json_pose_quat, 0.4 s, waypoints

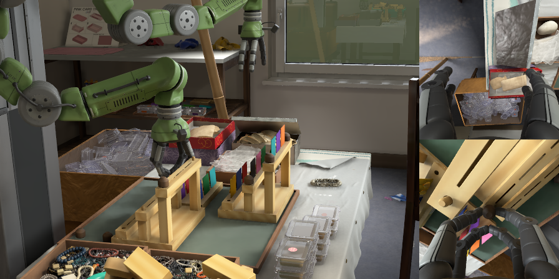R 364 6 117, 0 0 -100, -69 -72 0, 17, tips 18 -16 146, 18 17 146, -18 5 142, -18 -6 142. L 383 668 293, 0 0 -100, 0 -100 0, 126, tips 18 74 147, 18 -74 147, -18 -74 147, -18 74 147. Base. Camera 980 -1340 621, -34 90 -27, 94 35 -3
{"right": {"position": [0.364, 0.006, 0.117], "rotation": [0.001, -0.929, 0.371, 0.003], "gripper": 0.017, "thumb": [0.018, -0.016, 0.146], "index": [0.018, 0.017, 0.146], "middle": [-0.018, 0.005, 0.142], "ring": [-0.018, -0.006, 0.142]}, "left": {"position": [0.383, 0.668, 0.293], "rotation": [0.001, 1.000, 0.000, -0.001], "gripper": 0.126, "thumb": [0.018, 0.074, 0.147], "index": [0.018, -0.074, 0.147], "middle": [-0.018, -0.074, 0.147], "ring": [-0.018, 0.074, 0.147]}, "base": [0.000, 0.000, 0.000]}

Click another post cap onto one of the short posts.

{"right": {"position": [0.364, 0.006, 0.122], "rotation": [0.001, -0.929, 0.371, 0.004], "gripper": 0.003, "thumb": [0.018, -0.004, 0.142], "index": [0.018, 0.000, 0.140], "middle": [-0.018, 0.000, 0.140], "ring": [-0.018, -0.001, 0.140]}, "left": {"position": [0.383, 0.668, 0.294], "rotation": [0.000, 1.000, 0.000, 0.000]}}
